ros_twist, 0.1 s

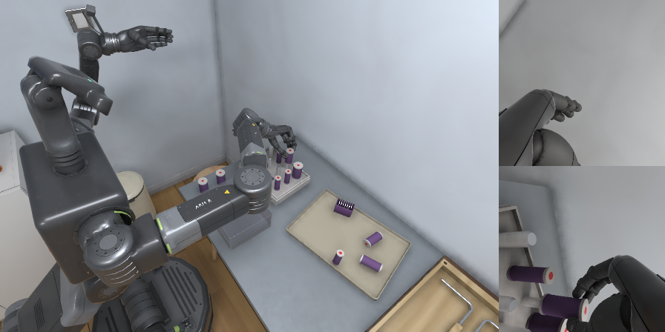R 688 -67 131, 23 -62 -75, 95 31 4, 23, tips 15 29 124, 24 67 125, 6 68 125, -10 43 56, -22 42 51. L 438 344 471, 62 -78 -12, -79 -62 -4, 96, tips 15 12 123, 21 -106 124, 4 -106 125, -13 -107 122, -28 -104 102. Base. Camera 118 -588 823, 42 56 -71, 80 -59 0

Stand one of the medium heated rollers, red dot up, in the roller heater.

right_twist: {linear: {x: 0.000, y: 0.000, z: 0.000}, angular: {x: 0.00, y: 0.00, z: 0.00}}
right_gripper: {position: 0.008}
right_thumb: {thumb_x: 0.000, thumb_y: 0.000, thumb_z: 0.000}
right_index: {index_x: 0.000, index_y: 0.000, index_z: 0.000}
right_middle: {middle_x: 0.000, middle_y: 0.000, middle_z: 0.000}
right_ring: {ring_x: 0.000, ring_y: 0.000, ring_z: 0.000}
right_little: {little_x: 0.000, little_y: 0.000, little_z: 0.000}
left_twist: {linear: {x: 0.000, y: 0.000, z: 0.000}, angular: {x: 0.00, y: 0.00, z: 0.00}}
left_gripper: {position: 0.096}
left_thumb: {thumb_x: 0.000, thumb_y: 0.000, thumb_z: 0.000}
left_index: {index_x: 0.000, index_y: 0.000, index_z: 0.000}
left_middle: {middle_x: 0.000, middle_y: 0.000, middle_z: 0.000}
left_ring: {ring_x: 0.000, ring_y: 0.000, ring_z: 0.000}
left_little: {little_x: 0.000, little_y: 0.000, little_z: 0.000}
cmd_vel: {linear: {x: 0.000, y: 0.000}, angular: {z: 0.00}}
